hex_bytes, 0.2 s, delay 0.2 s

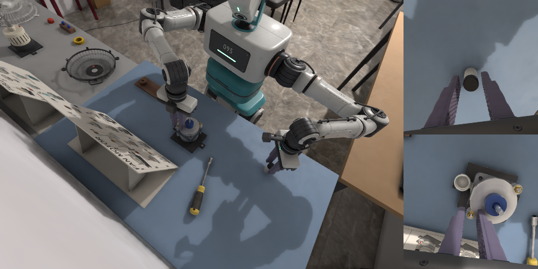R -41 659 442, 0 100 -1, 87 -1 -49, 20. L 324 717 304, 1 100 0, 2 0 100, 37. Base. Camera 1715, 7 85 52, 100 -8 0

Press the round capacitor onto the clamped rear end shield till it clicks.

800800800800800800CDB800800800800800800FFF800800800
